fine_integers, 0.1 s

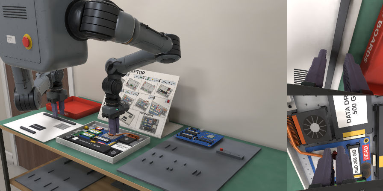R 325 8 60, 0 0 -100, -100 -3 0, 10. L 345 434 43, 0 0 -100, 100 1 0, 31. Base. Camera -691 -1025 671, 73 62 -30, 64 -77 -2
32533,753,5966,22544,-21880,-11,1016,34507,43381,4263,-22140,-22278,5,3146,0,0,0

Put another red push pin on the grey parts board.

31524,-2868,6866,22527,-21883,-36,18,34460,43306,4230,-22145,-22278,12,3146,-2,6,-1
